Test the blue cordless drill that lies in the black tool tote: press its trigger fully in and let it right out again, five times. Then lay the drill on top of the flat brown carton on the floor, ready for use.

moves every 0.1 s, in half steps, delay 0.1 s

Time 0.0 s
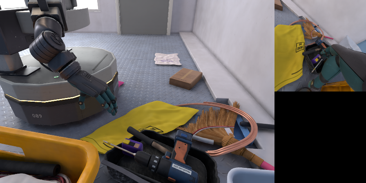C530 R464576364500600500599500487093t515490622i521603619m504605623r487605619l472601598e430515386

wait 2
R500500500i501500500r500493502l500498501
Ri502500500m501500500r500464501l501481507
Rm502500500r501442485l504457503
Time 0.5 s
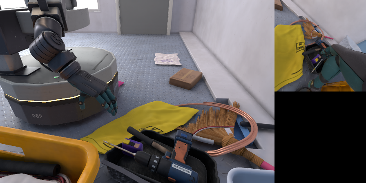C530 R464576364500600500599500487093t515490622i521603619m504605623r487604620l472601599e430515386

Rm502500500r503440464l509440482
Ri501500500r504463462l509452467
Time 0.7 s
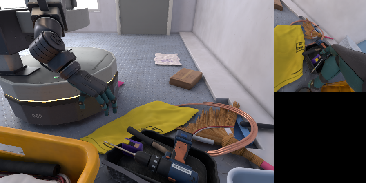C530 R464576364500600500599500487093t515490622i523603619m505605623r487570620l473581605e430516386

Rr503485473
Rr501496488l502495487
